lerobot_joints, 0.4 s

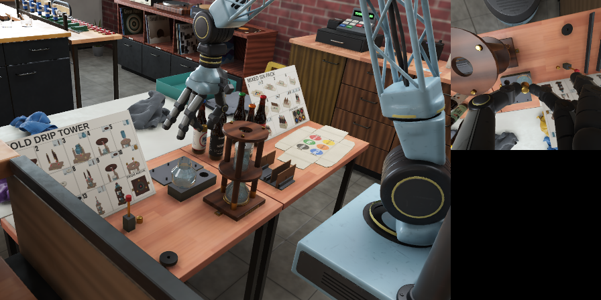R joints -21 19 -20 112 9 50 -83, 638 44 307, 1 1 -100, 19 98 1, 13, tips 0 -21 175, 30 95 176, 0 15 178, -30 108 170. Torso joints 504. Base. Camera -95 791 772, 58 -67 -46, -72 -69 10
{"j1.pos": -20.7, "j2.pos": 19.0, "j3.pos": -19.8, "j4.pos": 111.7, "j5.pos": 9.0, "j6.pos": 50.3, "j7.pos": -83.1, "grip.pos": 8, "thumb_x.pos": 0.0, "thumb_y.pos": -20.6, "thumb_z.pos": 175.3, "index_x.pos": 30.3, "index_y.pos": 95.2, "index_z.pos": 176.0, "middle_x.pos": 0.0, "middle_y.pos": 15.3, "middle_z.pos": 177.7, "ring_x.pos": -30.3, "ring_y.pos": 107.9, "ring_z.pos": 170.4, "t1.pos": 504.5, "forward.pos": 0.0, "left.pos": 0.0, "turn_left.pos": 0.0}

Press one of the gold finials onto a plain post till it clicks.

{"j1.pos": -17.9, "j2.pos": 17.2, "j3.pos": -25.7, "j4.pos": 109.4, "j5.pos": 9.9, "j6.pos": 55.3, "j7.pos": -80.1, "grip.pos": 0, "thumb_x.pos": 0.0, "thumb_y.pos": -2.6, "thumb_z.pos": 167.9, "index_x.pos": 30.3, "index_y.pos": 94.8, "index_z.pos": 176.2, "middle_x.pos": 0.0, "middle_y.pos": -12.7, "middle_z.pos": 163.7, "ring_x.pos": -30.3, "ring_y.pos": 108.1, "ring_z.pos": 170.3, "t1.pos": 505.2, "forward.pos": -0.2, "left.pos": 0.0, "turn_left.pos": 0.0}
